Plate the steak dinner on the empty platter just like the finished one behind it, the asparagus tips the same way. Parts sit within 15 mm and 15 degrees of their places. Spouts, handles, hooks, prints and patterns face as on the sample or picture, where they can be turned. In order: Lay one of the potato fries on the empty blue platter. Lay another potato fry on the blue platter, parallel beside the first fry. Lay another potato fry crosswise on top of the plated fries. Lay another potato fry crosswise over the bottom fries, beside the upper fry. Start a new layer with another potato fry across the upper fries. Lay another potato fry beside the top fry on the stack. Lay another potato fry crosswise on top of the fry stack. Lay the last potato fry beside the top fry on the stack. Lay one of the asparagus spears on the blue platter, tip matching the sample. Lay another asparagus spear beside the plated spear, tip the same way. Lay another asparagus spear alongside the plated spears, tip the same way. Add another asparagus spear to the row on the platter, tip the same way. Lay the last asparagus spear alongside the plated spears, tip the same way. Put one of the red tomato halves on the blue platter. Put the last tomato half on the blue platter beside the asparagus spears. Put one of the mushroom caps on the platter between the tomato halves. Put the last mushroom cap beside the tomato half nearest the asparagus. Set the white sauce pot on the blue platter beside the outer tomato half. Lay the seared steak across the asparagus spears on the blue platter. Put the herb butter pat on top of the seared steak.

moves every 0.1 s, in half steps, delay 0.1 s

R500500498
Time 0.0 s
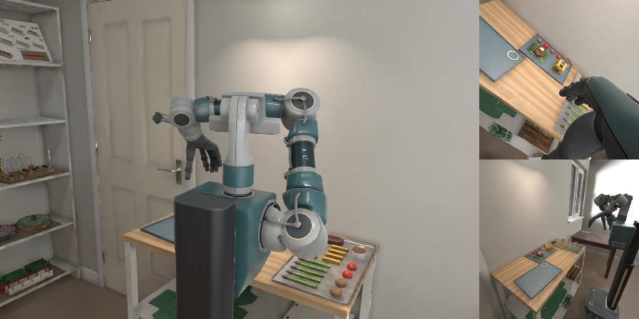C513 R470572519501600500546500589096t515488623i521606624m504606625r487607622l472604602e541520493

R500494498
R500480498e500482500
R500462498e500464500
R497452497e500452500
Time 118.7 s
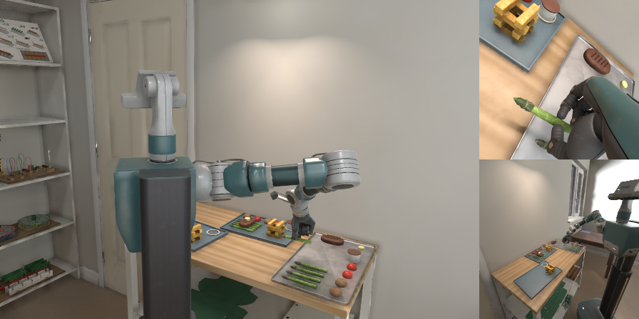C513 R557652571490598483550520584002t518534606i519557607m506544566r490540559l479540553e570560487

R370492549496502501500e510544596
R370496549496502501500r500501499l500500499
R370500549497504503500
R370500549497504503500
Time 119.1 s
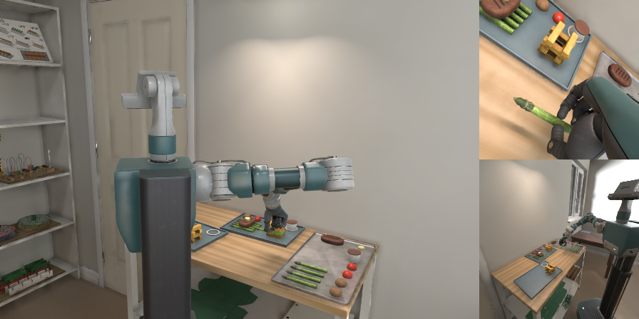C513 R531650581488598481552522583002t518534606i519557607m506545565r490541558l478541553e571568506

R372500548496504501500
R372498548496504501500
R372498548
R370498549499502502500e428540623
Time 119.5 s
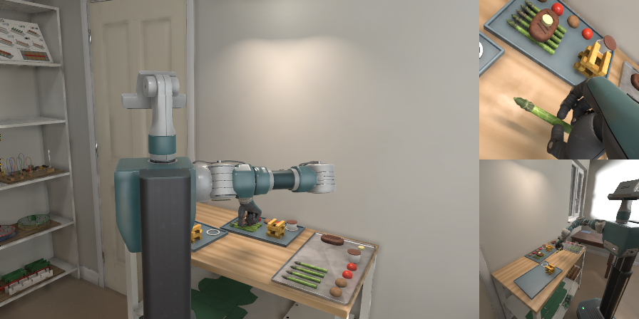C513 R506650591486597480554524580002t518534606i519557607m506545565r490542558l478541552e565578533

R372498548497504503500e418530617
R372498548e408526609
R372498548499504502500e400526599
R371498546499504502500e393524588
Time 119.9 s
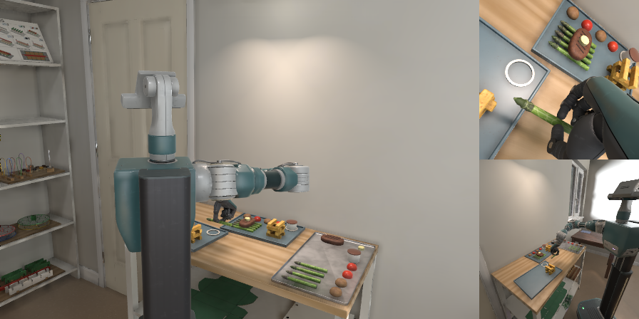C513 R480650601485596478556527579002t518534606i519557607m506545565r490542558l478541552e549585557

R371498546499504502500e387520580
R372498548499504502500e381516571
R372500548
R372502548499502502500
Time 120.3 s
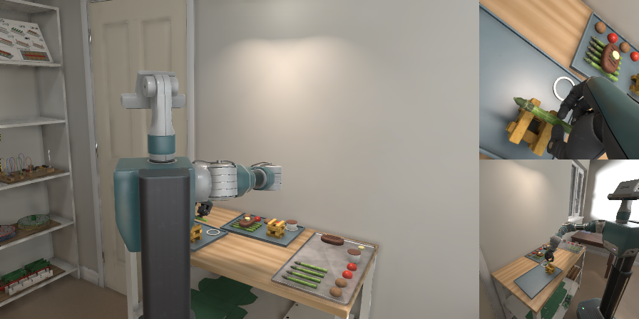C513 R454650611483596477558529577002t518534606i519557607m506545565r490542558l478541552e526590574

R374514548
R375524547500504502500
R389542542500504502500e376520514
R409562533e392522504
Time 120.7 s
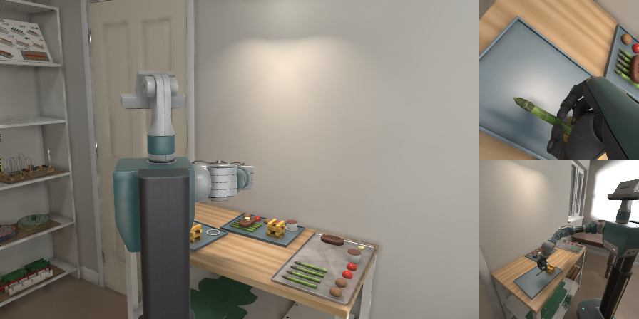C513 R429653621482595476559530575002t518534606i519557607m506545565r490542558l478541552e500593582

R441572522
R472566511502502500500
R493544504
R500522500
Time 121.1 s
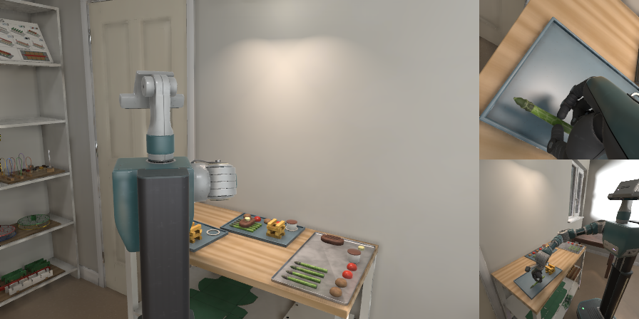C513 R415665626481595476560531574002t518534606i519557607m506545565r490542558l478541552e484598582

hold
hold
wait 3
R501498496
hold
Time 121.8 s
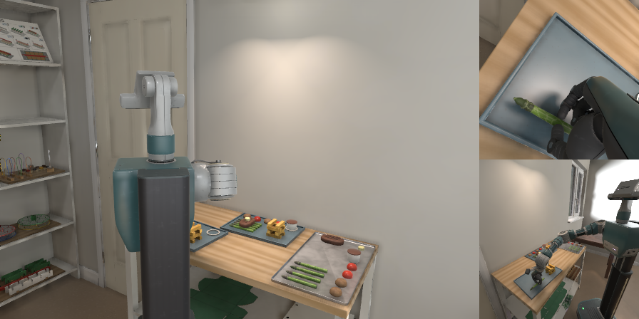C513 R415668627481595476560530574002t518534606i519557607m506545565r490542558l478541552e483599581

hold
hold
hold
R500504498
R500508498
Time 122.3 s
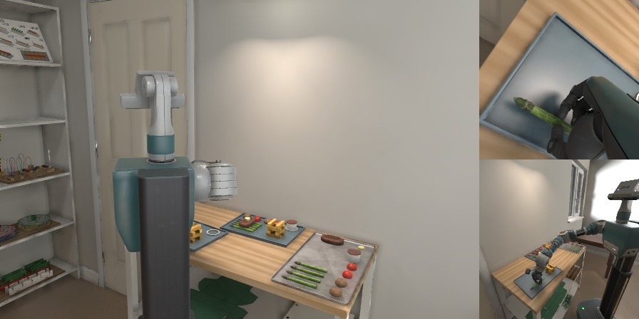C513 R415668626481595476560530574002t518534606i519557607m506545565r490542558l478541552e483599581

R500510498
R499510496
R499510496
R500512498
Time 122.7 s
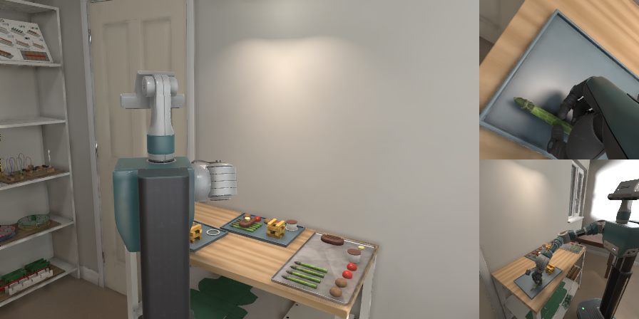C513 R415670626481595476560530574002t518534606i519557607m506545565r490542558l478541552e483600581

R501510498
R503510497
R503510495
R501510496
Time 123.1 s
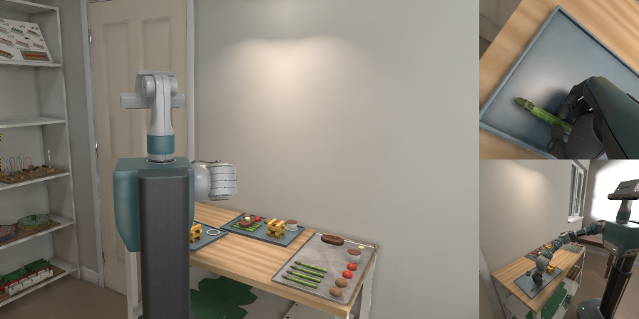C513 R416673626481595476560530574002t518534606i519557607m506545565r490542558l478541552e483601580

R500498498
R499498496
hold
hold
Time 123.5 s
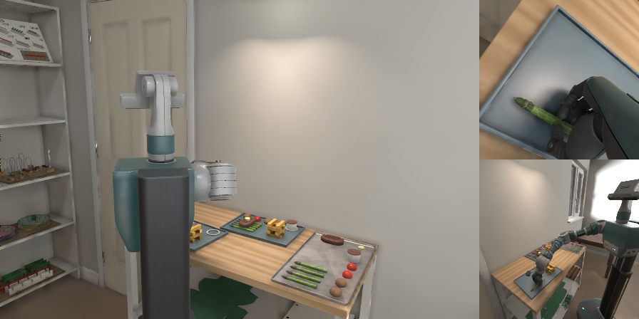C513 R416673626481595476560530574002t518534606i519557607m506545565r490542558l478541552e483601580

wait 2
R500498498t500503499i500497499r500501500
R500496498t500501500i500499500
R500494498t500499500i500501500r500499500
R499490496r500499500
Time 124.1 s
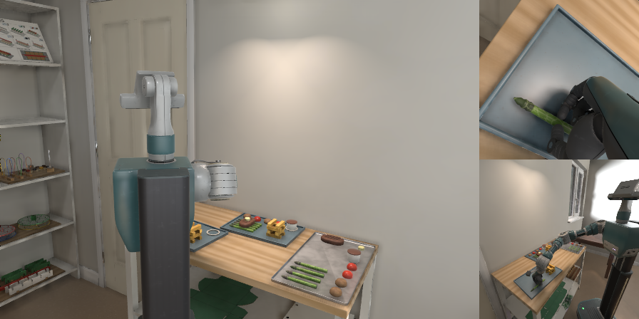C513 R416672626481595476560530574002t518534606i518557608m506545565r490542557l478541552e483601580

R499482496t500498500i500502499
R501472496t500497500i500503500
R505454495t500497500i499505500m500500502r500500501l500500501
R516438490m500499505r500499504l500500503
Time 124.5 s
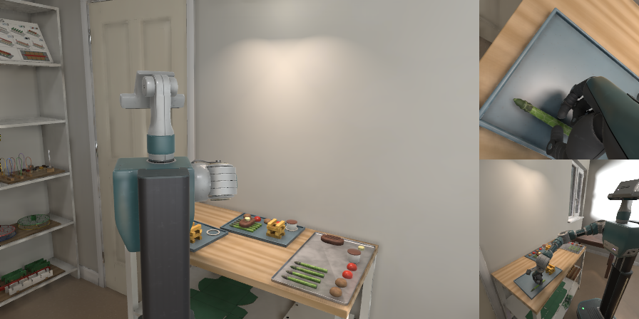C513 R416670626481595476560530574004t518533606i519559607m506545565r490541558l478541552e484600581

R546426477500498500500m500499507l500499503
R580428463m500500506e597464502
R608444452501496498500m500500502r500500502l501498503
R621464445m500500502r500500502l501499503
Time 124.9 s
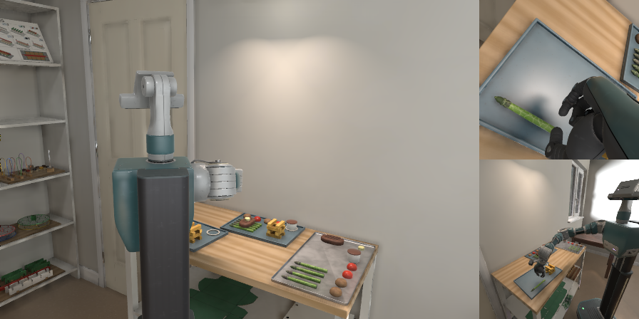C513 R424656623481595477559530575009t518530606i518564607m506543571r490540561l478540555e496595582

R624484443501496498500m500500502l501499503
R626492442r500500502
R626498442501496498500m500500502r500500502l500500502
R626500442501496498500r500500502e622482431
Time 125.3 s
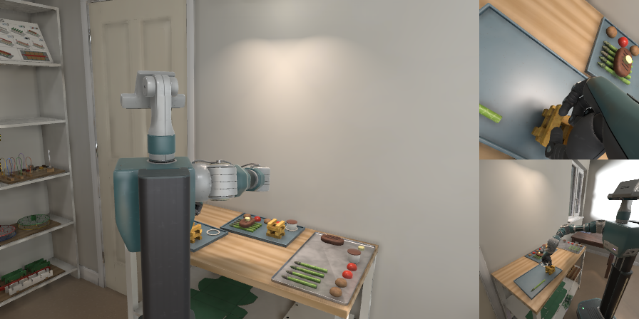C513 R449651612482596478558528576009t518530606i518564607m506543573r490540564l479539558e522592575

R626502440501496498500e615474422
R624500441501496498500
R623500439501496498500r500500501
R624500441501496498500
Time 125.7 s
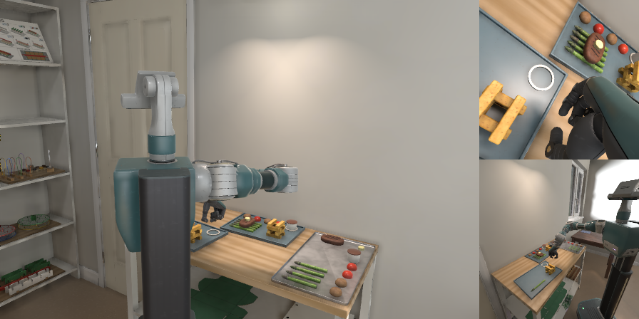C513 R475651601484596479556526578009t518530606i518564607m506543574r490540565l479539559e545588560

R624500441501496498500
R624500441501494498500
R623498439503494497500
R623498439
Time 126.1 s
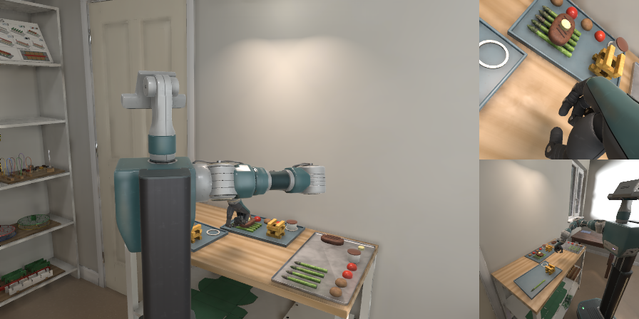C513 R500651590486597480554525581009t518530606i518564607m506543574r490540566l479539559e563580536

R621498439503498497500
R621500439503496497500e520440358
R623500439
R623500439504496499500
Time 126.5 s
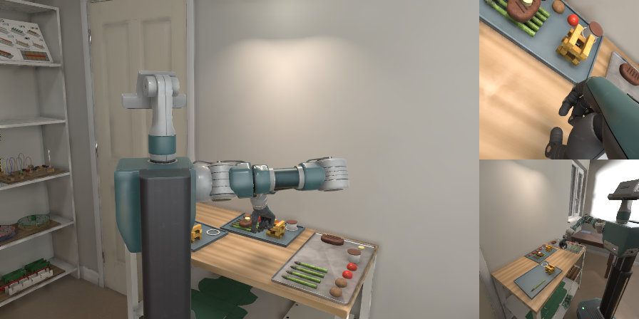C513 R525651578488597481552522583009t518530606i518564607m506543574r490540566l479539560e571568508

R623502439
R621508439503498497500
R620518441503498497500e479462427
R616532442503498497500
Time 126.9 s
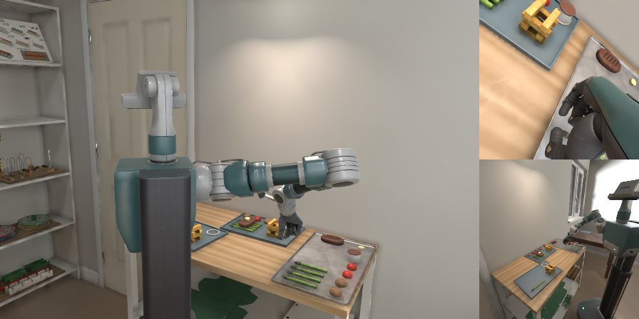C513 R550652565489598482550521584009t518530606i518564607m506543574r490540566l479539560e569557485

R599550450
R577566462501498498500
R544566477
R519554492
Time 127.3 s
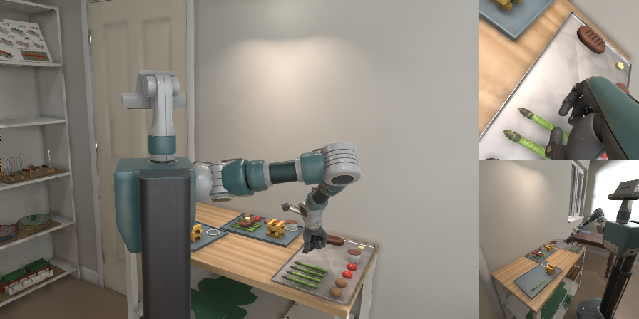C513 R571661555490598483549520585009t518530606i518564607m506543574r490540566l479539560e567554479

R502530500
R498512500
hold
hold
